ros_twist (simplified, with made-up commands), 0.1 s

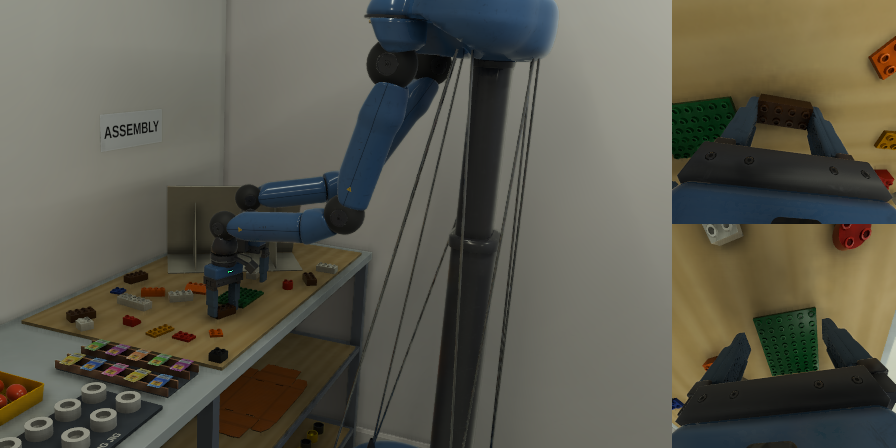R 502 58 65, 0 0 -100, -100 1 0, 94. L 480 234 28, 0 0 -100, 32 95 0, 62. Base. Camera -311 1696 690, 31 -92 -25, -94 -33 6

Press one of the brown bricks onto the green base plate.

right_twist: {linear: {x: -0.017, y: -0.031, z: 0.004}, angular: {x: 0.00, y: 0.00, z: -0.13}}
right_gripper: {position: 0.094}
left_twist: {linear: {x: 0.000, y: 0.000, z: 0.030}, angular: {x: 0.00, y: 0.00, z: 0.00}}
left_gripper: {position: 0.053}
cmd_vel: {linear: {x: 0.000, y: 0.000}, angular: {z: 0.00}}
